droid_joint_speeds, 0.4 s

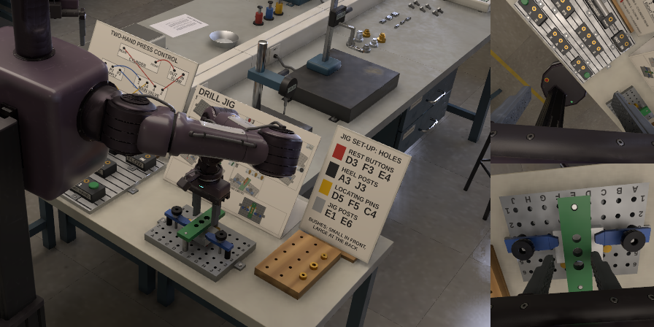R joints 73 56 -99 113 -72 -18 151, 381 -221 101, 0 0 -100, 8 100 0, 49. L joints 166 49 -136 124 -83 46 -172, 367 250 453, 0 0 -100, 64 -77 0, 110. Torso joints 875. Base. Camera -858 -992 1274, 73 39 -57, 52 -85 8

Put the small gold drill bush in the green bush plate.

[0.02, 0.33, 0.07, -0.36, 0.08, 0.21, -0.68, 0.70, 0.00, 0.00, 0.00, 0.00, 0.00, 0.00, -0.01, 0.00, 0.000, 0.000, 0.000, 0.000]
